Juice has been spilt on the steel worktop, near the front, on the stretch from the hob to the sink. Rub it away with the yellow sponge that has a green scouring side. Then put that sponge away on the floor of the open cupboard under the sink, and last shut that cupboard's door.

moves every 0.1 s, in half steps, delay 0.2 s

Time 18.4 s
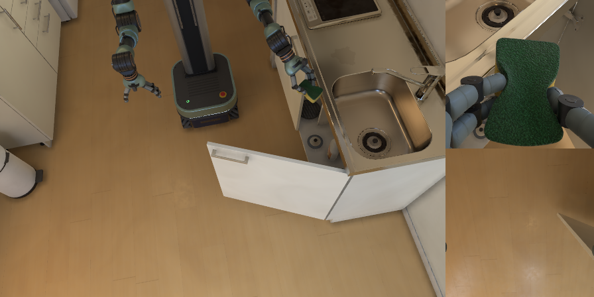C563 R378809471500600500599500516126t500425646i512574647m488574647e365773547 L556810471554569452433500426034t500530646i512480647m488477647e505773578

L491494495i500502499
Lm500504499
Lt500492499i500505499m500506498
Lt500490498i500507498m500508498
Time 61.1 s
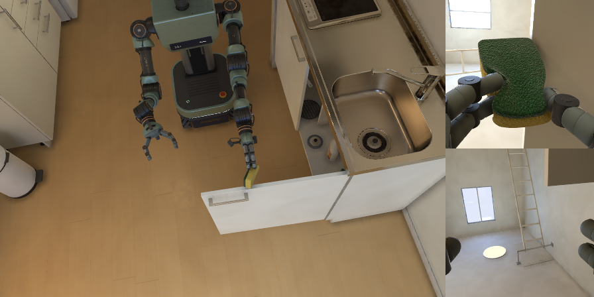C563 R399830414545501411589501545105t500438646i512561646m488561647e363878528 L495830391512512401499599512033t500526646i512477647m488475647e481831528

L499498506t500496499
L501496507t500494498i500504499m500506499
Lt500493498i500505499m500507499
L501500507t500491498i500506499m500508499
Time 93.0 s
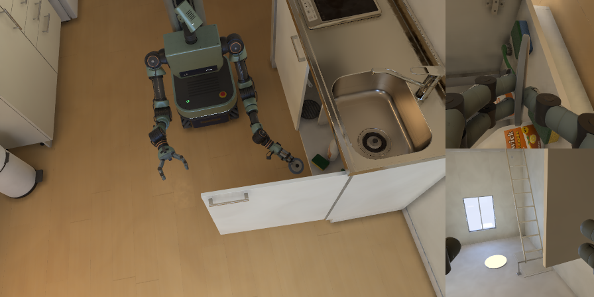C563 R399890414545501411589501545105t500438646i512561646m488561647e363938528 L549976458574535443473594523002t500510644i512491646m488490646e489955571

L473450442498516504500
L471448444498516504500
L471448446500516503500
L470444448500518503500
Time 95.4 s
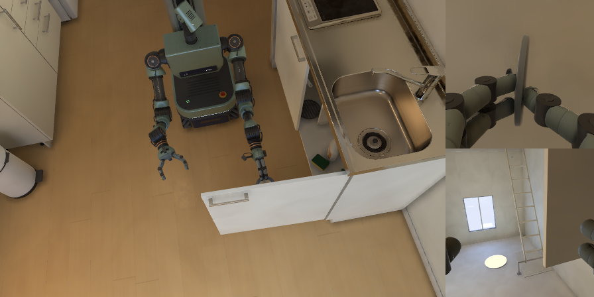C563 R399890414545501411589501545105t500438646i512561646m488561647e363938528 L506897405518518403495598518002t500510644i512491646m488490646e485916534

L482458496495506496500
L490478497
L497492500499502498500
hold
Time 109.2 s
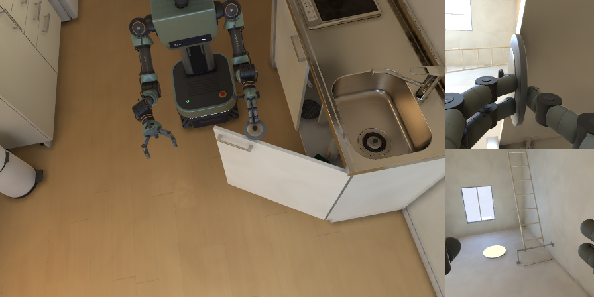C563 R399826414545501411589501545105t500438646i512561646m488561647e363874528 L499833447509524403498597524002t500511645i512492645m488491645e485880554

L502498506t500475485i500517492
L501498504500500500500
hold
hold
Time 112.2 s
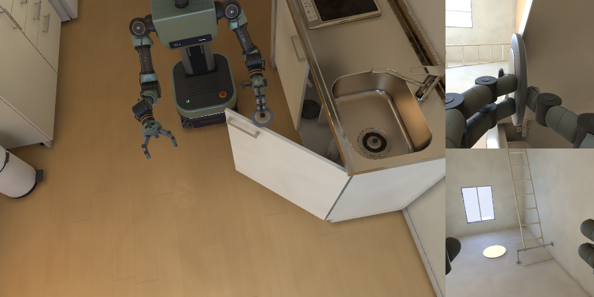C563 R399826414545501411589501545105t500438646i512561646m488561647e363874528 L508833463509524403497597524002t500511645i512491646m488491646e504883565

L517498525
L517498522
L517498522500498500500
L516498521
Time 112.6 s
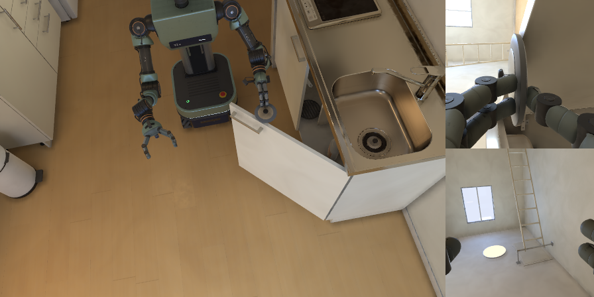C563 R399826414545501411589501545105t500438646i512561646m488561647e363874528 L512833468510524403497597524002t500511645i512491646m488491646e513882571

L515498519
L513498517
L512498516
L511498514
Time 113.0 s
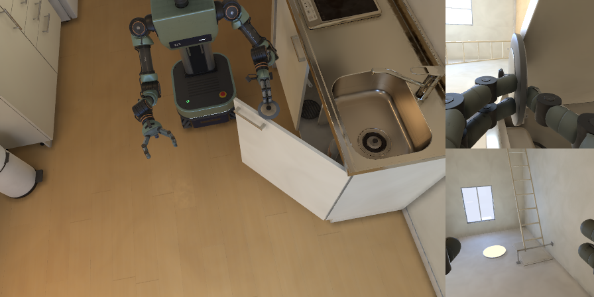C563 R399826414545501411589501545105t500438646i512561646m488561647e363874528 L515833472510523403497597523002t500511645i512491646m488491646e521880578

L510498513
L509498511
L507500509
L506498508
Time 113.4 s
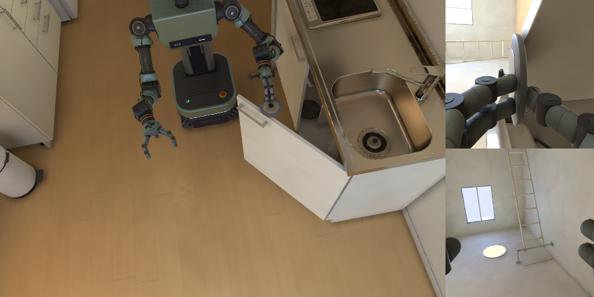C563 R399826414545501411589501545105t500438646i512561646m488561647e363874528 L518833475510523403497597523002t500511645i512491646m488491646e528876583

L505498506
L503498508
L502498506
hold
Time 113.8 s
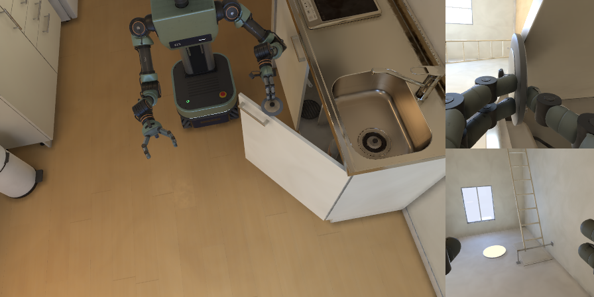C563 R399826414545501411589501545105t500438646i512561646m488561647e363874528 L519833476510524403497597523002t500511645i512491646m488491646e532874586

hold
hold
L500492500497500500500
L500486500494500499500
L502482499493500498500
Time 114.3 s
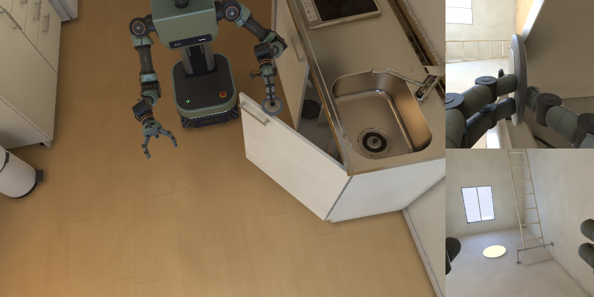C563 R399826414545501411589501545105t500438646i512561646m488561647e363874528 L519833477510524403497597523002t500511645i512491646m488491646e533873588

L502478499492500499500
L502476499489498499500
L502476499489496499500
L509480498489492499500i500518491m500518491
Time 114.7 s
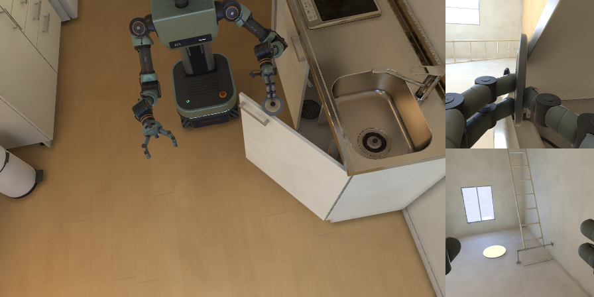C563 R399826414545501411589501545105t500438646i512561646m488561647e363874528 L520829476510519402498598518002t500509644i512491646m488491646e534873588

L519486498490488497500
L529496498496482498500
L533500500497478500500
L536506500498478501500
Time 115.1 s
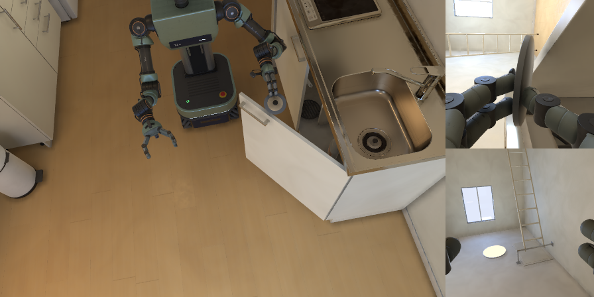C563 R399826414545501411589501545105t500438646i512561646m488561647e363874528 L522825475516511402498599511001t500509643i512490647m488490646e532874586

L537516502498476501500
L540528502498474501500
L540538502498474504500
L541552504495474504500
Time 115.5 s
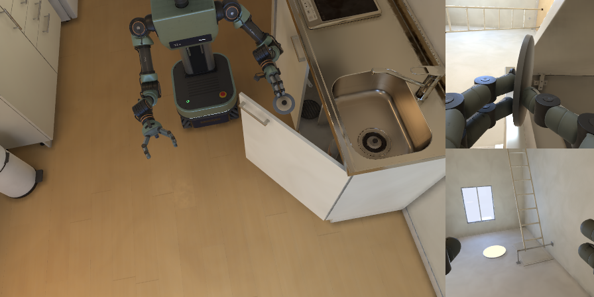C563 R399826414545501411589501545105t500438646i512561646m488561647e363874528 L531828475532510406496600509001t500509643i512490647m488490646e527878584

L538562506496476501500
L533572507496478501500
L530576510497480500500t500478487i500519490
L530580512498480501500
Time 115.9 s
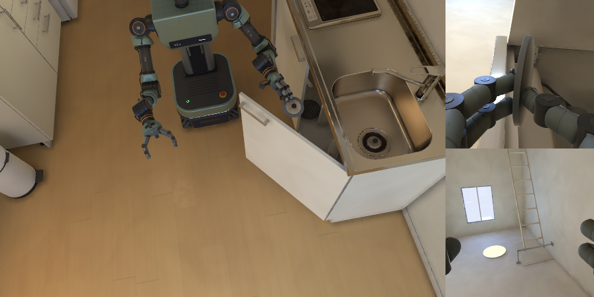C563 R399826414545501411589501545105t500438646i512561646m488561647e363874528 L540839476549509413493600506001t500509643i512490647m488490646e520885586

L531576514498482501500
L533574513500482500500
L535576513501480502500
L537576515501478502500
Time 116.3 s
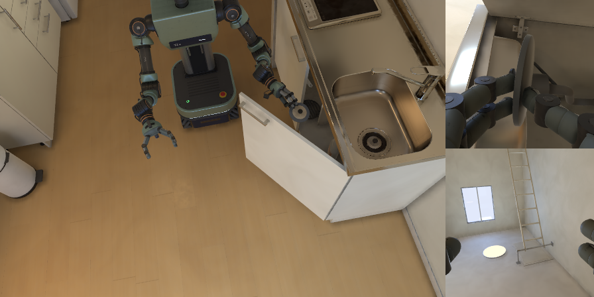C563 R399826414545501411589501545105t500438646i512561646m488561647e363874528 L547856478561508421491600503001t500509643i512490647m488490646e513891593

L535574516501480502500
L535574519501480502500
L536574520501480502500
L534576521501480502500
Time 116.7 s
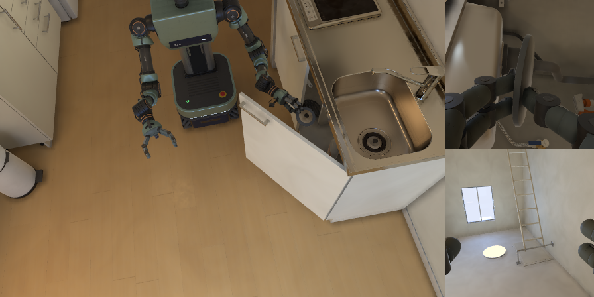C563 R399826414545501411589501545105t500438646i512561646m488561647e363874528 L555873481572509431490599503001t500509643i512490647m488490646e508894596

L533572523503480500500t500479488i500520490m500519491
L531576524503478500500
L528574526500480500500
L528574529500480497500
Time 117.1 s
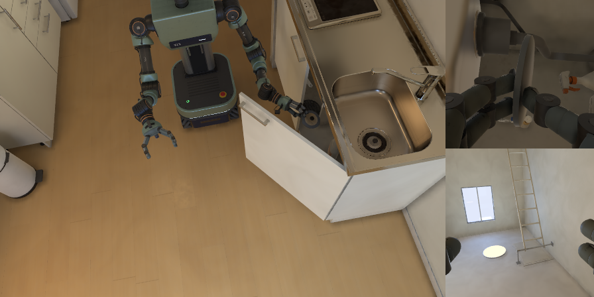C563 R399826414545501411589501545105t500438646i512561646m488561647e363874528 L564892486583511445488599503001t500509643i512490647m488490646e503896596

L525576532500480497500
L520578532499482496500
L516576533501484494500
L510578535499486493500
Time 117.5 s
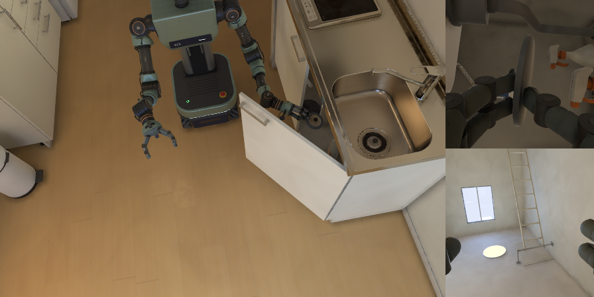C563 R399826414545501411589501545105t500438646i512561646m488561647e363874528 L570907492589510456489599501001t500509643i512490647m488490646e500897595

L504574535498490491500
L496576534499494493500
L489568529499498493500
L486556524499500493500
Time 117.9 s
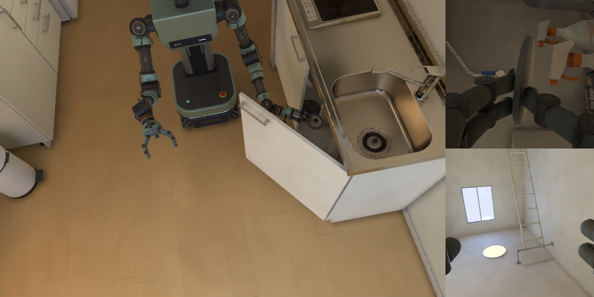C563 R399826414545501411589501545105t500438646i512561646m488561647e363874528 L572925500594505465495600500001t500509643i512490647m488490646e497897593

L488536517
L495518509
hold
hold
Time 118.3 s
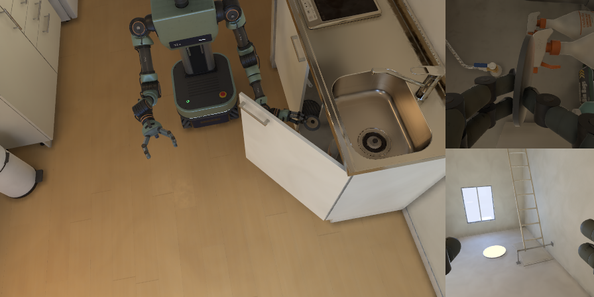C563 R399826414545501411589501545105t500438646i512561646m488561647e363874528 L570937505594500466500600500001t500509643i512490647m488490646e494898591

Lt500480489m500519490
hold
R498502501 L498502501
R498510501e501512502 L498510501e500510497
R498522501e502524499 L498520501e500524500
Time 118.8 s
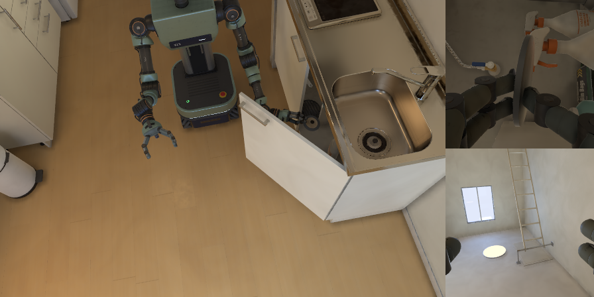C563 R399826414545501411589501545105t500438646i512561646m488561647e363874528 L570938505594501466499600500001t500509644i512490647m488490646e494898591

R500530503e502534499 L500528500e500534500
R500536503e502538499 L500536500e500538497
R498542501e501542502 L500544500e501540494
R500550500e501546504 L498552501e500540490
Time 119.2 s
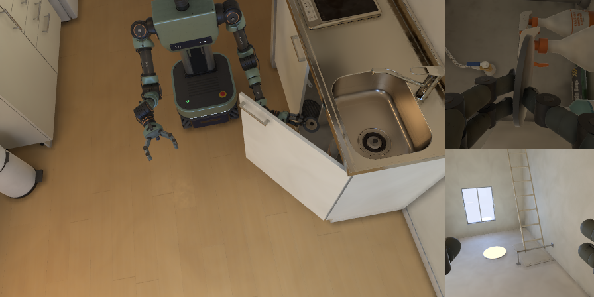C563 R399832414545501411589501545105t500438646i512561646m488561647e363879528 L570944505594501466499600500001t500509644i512490647m488490646e494902590

R498548501e501546502 L500546500e499540493
R500542503e501542502 L500540500e500540497
R500538503e500540500 L500536500e502540499
R498536501e502540499 L498536501e500542500
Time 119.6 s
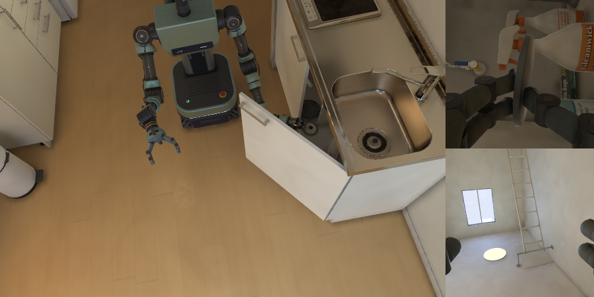C563 R399843414545501411589501545105t500438646i512561646m488561647e363889529 L570955505594501466499600500001t500509644i512490647m488490646e494911589

R498538501e502540499 L500538500e500542500
R498540501e502542499 L500540500t500480490i500521489m500520490e502542499
R501542502e503544500 L500540500e500542497
R501538502e502542499 L498538501e500542500
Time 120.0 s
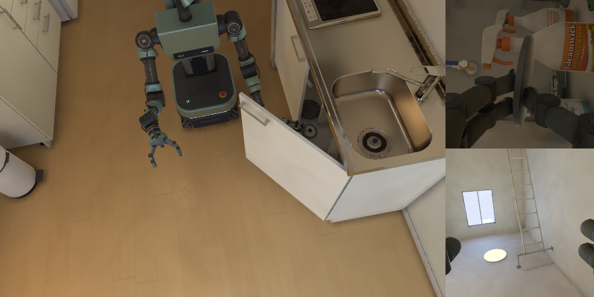C563 R399852414545501411589501545105t500438646i512561646m488561647e363898529 L570964505594501466499600500001t500509644i512490647m488490646e494920589

R498540501e500542500 L500540503e500542500
R498538501e500540500 L501538502e500542500
R498540501e500542500 L500538500e500542497
R500540503e501542502 L500540500e500542497
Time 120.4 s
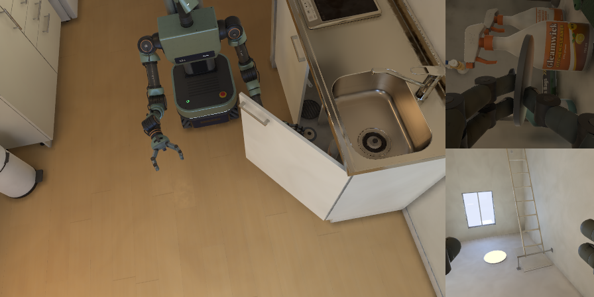C563 R399861414545501411589501545105t500438646i512561646m488561647e363907529 L570973505594501466499600500002t500509644i512491646m488490646e494929589

R498540501e501542502 L500540500e500540497
R498538501e502540499 L500538500e500540497
R498538501e502540499 L498536501e500540500
R500536503e502540499 L498536501e500540500
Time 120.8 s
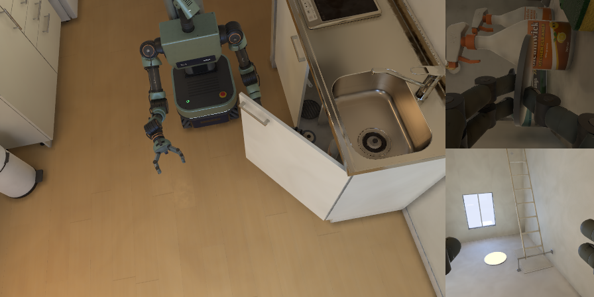C563 R399871414545501411589501545105t500438646i512561646m488561647e363917529 L570982505594501466499600500002t500509644i512491646m488490646e494939589

R501536502e502540499 L500538500e500540500
R500540500e502542499 L500540500e502542499
R498542501e500542500 L500540500e502542499
R498538501e500542500 L500538500e500542500
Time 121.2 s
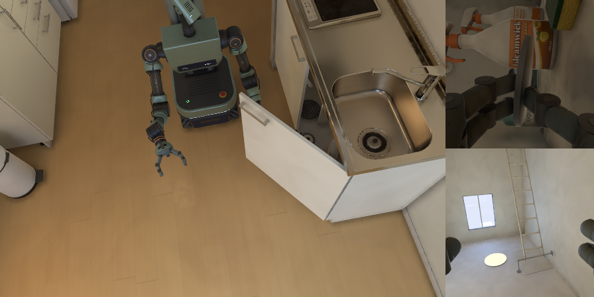C563 R399879414545501411589501545105t500438646i512561646m488561647e363925529 L570991505594501466499600500002t500509644i512491646m488490646e494947589

R498532501e502540499 L500532500e501542504
R500526500e502534496 L500526500e502542509
R500520503e502526496 L500520503e501532507
R500510503e502514499 Le500516503
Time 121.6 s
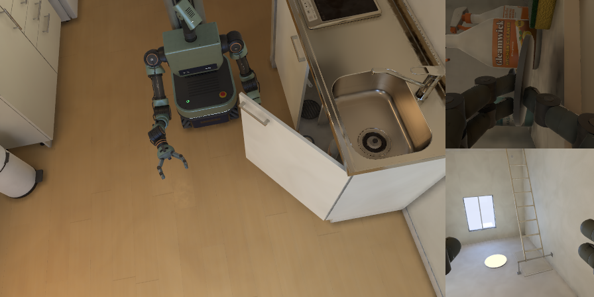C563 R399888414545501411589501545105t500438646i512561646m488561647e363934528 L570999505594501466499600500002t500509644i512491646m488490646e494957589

L500500500
hold
R500500500
hold
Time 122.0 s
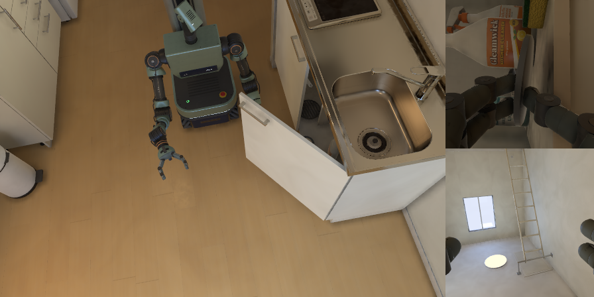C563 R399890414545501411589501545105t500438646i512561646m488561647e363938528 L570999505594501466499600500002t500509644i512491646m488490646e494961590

hold
L501508502499502498500
L503520500
L502522499
L502518499
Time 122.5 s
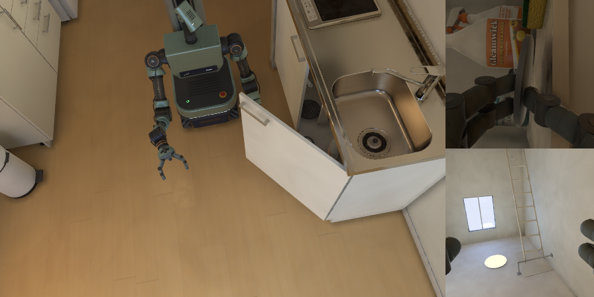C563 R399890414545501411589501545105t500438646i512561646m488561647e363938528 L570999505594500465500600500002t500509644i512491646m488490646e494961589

L503514500
L502510499
L500508500
L500506500
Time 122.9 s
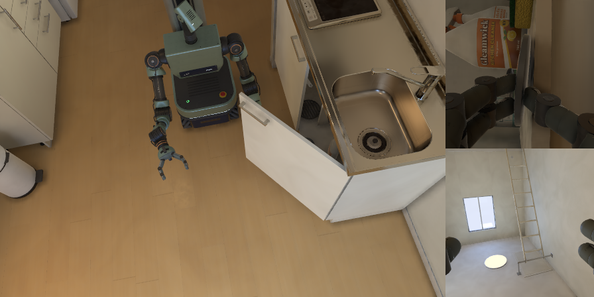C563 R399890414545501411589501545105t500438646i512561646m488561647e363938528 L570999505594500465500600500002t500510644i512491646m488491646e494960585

L500502500
hold
hold
Lt500489495i500511495m500510495
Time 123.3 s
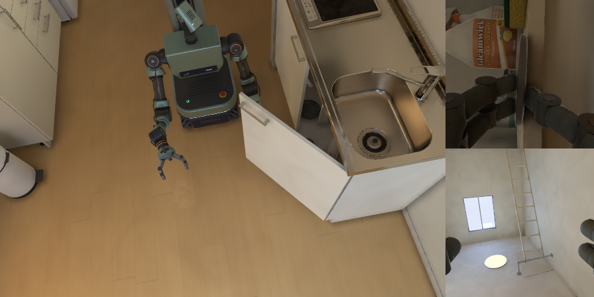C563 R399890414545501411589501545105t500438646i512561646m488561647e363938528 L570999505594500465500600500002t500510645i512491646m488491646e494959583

Lt500499500i500501500m500501500
Lt500501500i500499500m500499500
Lt500502500i500497500m500497500
Lt500503499i500497499m500497499
Lt500508500i500491500m500492500
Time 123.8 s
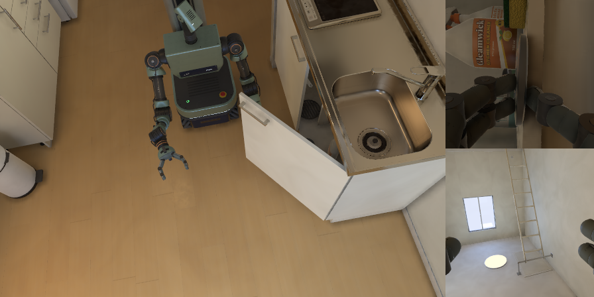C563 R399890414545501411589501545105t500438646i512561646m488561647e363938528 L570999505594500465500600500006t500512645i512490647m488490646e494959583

Lt500517500i500483500m500484500
Lt500516501i500483501m500483501
Lt500511500i500488500
hold
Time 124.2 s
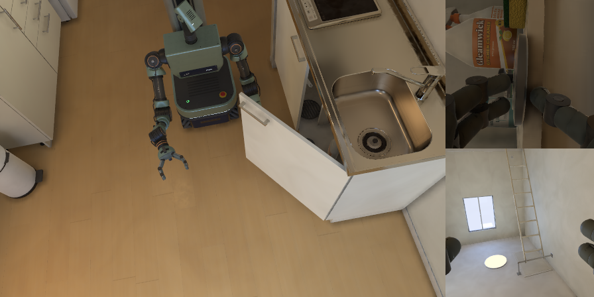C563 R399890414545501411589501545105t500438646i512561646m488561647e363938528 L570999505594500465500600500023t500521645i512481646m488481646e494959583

hold
hold
hold
hold
hold
